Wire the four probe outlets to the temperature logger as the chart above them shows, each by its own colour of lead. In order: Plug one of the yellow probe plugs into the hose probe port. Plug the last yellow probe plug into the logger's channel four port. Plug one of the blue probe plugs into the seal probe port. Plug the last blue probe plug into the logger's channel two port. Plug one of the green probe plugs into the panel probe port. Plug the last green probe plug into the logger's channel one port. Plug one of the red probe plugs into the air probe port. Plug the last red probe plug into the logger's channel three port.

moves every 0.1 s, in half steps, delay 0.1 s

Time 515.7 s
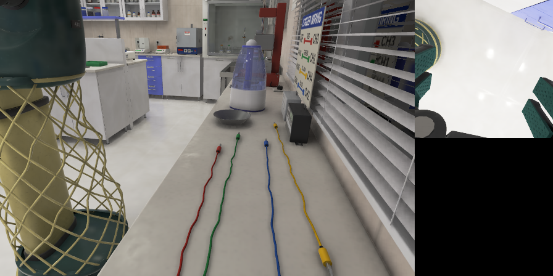C522 R406513339499600500490500400112e394356407

hold
R500498500 B504500500
B514500500
B528500500
B540500500
R510504501 B549500499
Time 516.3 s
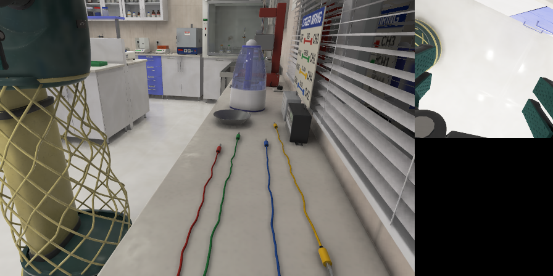C522 R414513338500600500490500400112e401356406

B555500499
B557500500
B556500500
B551500500
B542500500
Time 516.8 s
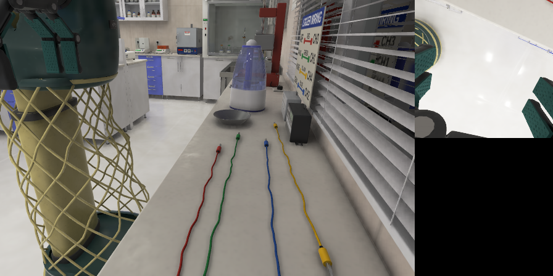C522 R444513335499600500490500401112e430356403

B529500500
B516500500
hold
hold
hold
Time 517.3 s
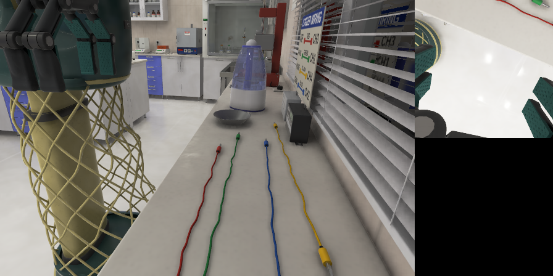C522 R455513334499600500490500401112e443356402

hold
hold
hold
hold
hold
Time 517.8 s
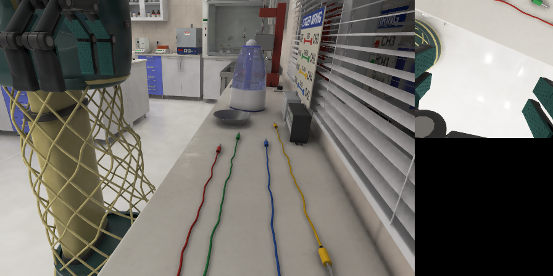C522 R455513334499600500490500401112e443356402

R501506502e500508500
R501520502e500520500
R500532500e500532500
R500540500e501540497
R498550501e501544493
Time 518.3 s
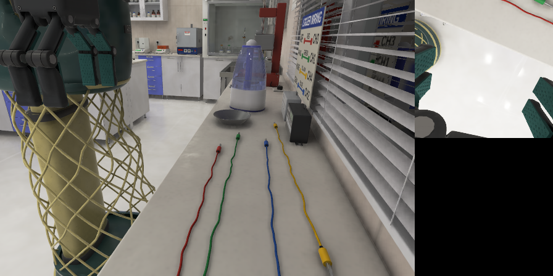C522 R455520334499600500490500401112e443362401

R501548502e501544493
R501542502e499540498
R501538502e501540502
R499538503e501540502
R499538503e500540500
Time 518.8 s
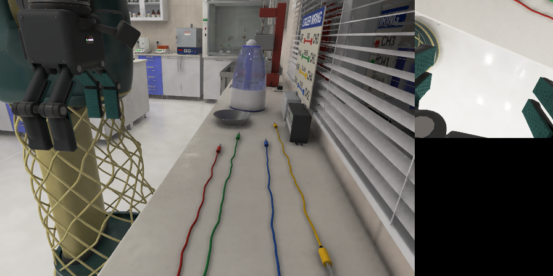C522 R455533334499600500490500401112e443374400

R500536500e498538501
R500536500e499538503
R498540501e500540500
R499538503e500540500
R501536502e498538501
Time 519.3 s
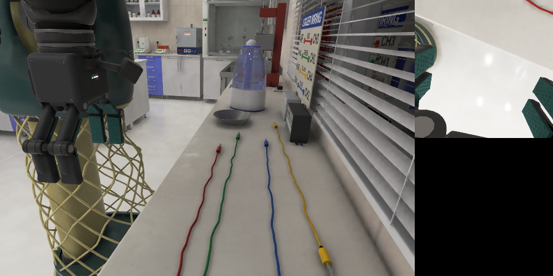C522 R455544334499600500490500401112e443385400

R501536502e501540502
R500538500e500540500
R500534500e499538503
R498524501e499532510
R499510503
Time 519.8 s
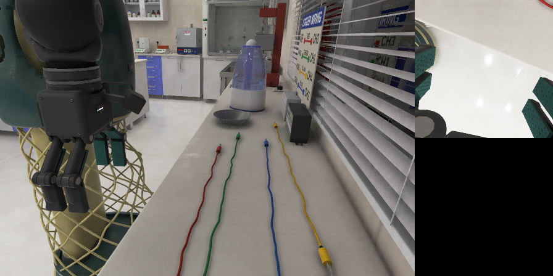C522 R455553334499600500490500401112e443395401

hold
hold
hold
hold
R506500511500498500500
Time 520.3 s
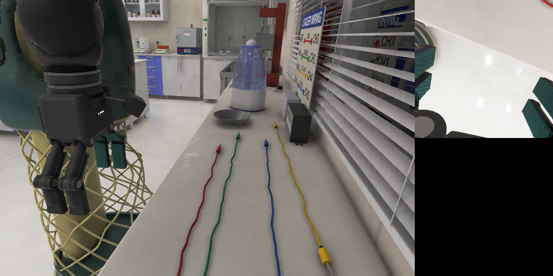C522 R455553334499600500490500401112e443396402

R515500524500494500496
R530502545498488501500
R543506565497482499493
R551506579497478499500
R554506586498476501496
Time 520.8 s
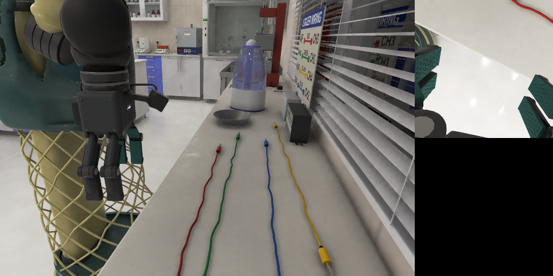C522 R463554345500600499501499400103e445394407

R557508587497476499500e524494553
R558508589499476498496
R560508588499476498500
R557508587499476498495
R558508589499474498500
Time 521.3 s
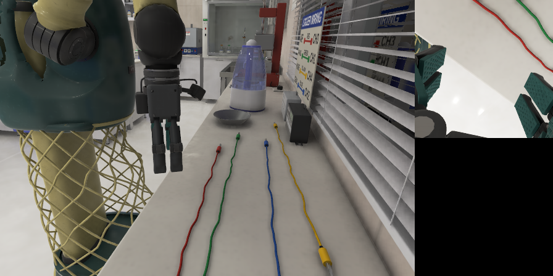C522 R480557371500600496526496404091e452392424

R558508589499474498496e521502555
R560508588499476498500e522504556
R560506588499476498496
R560506588499476498500
R557508587499476498496
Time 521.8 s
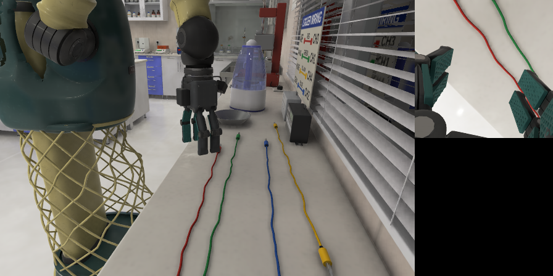C522 R497559396502600494548494413083e459394441

R560508588499474498500
R560508588501474497496
R560508588501476497500e516510550
R559506586501476497496e517512557
R560506588499476498500e517514552
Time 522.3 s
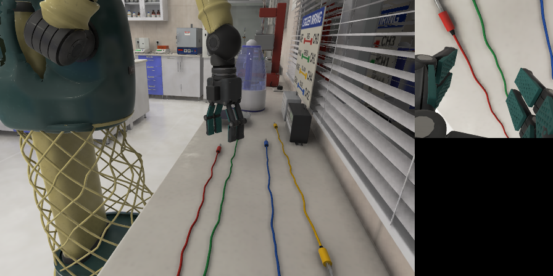C522 R513561420504600494567493427070e464397457

R560508588499476498496e514514547
R559508586501476497500e514516547
R559508586500474496496e513516545
R560508588500474496500
R560508588501476497496
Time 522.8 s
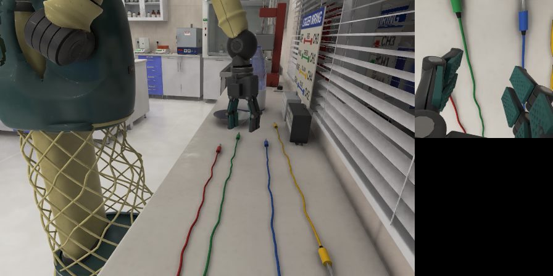C522 R530564444508600494583490445062e469402472

R559506586501476497500
R559506586499476498496e514518522
R560508588499476498500e519518506
R560508588501474497496e522520502
R560508588501474497500e524520498
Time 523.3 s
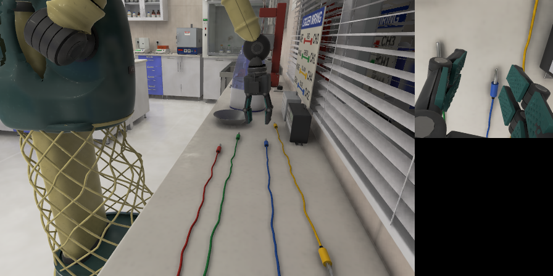C522 R546566468510599495593489466050e474408479

R557508587500476496497e524524503
R553506580502478495500e523524501
R547506568501480497500e522524502
R535504547502486499500
R521502530502492499500
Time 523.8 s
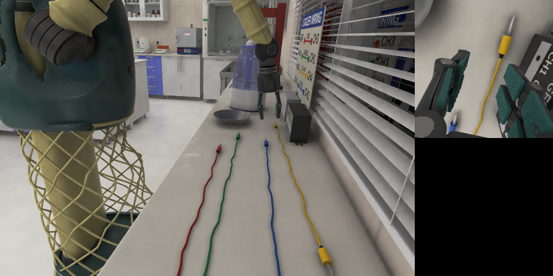C522 R560568488513599497598487484047e480414480

R509500513
hold
hold
hold
R504508500500500500473
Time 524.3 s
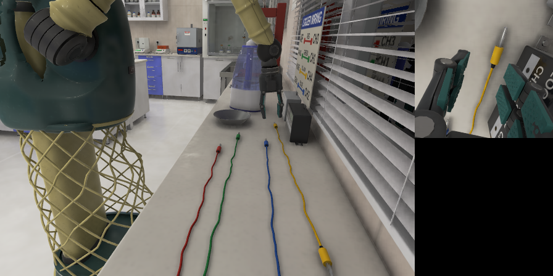C522 R561568490513599498598486486047e480415480

R512518500500498500500
R522528502
R523532501499498498500
R518532499
R510530501
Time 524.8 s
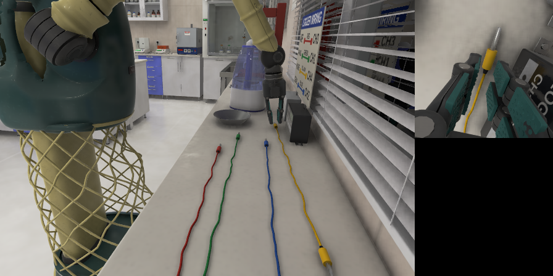C522 R565575490514599498598486487020e485420481

R505526502502500499500
R503520501
R502510499
hold
hold
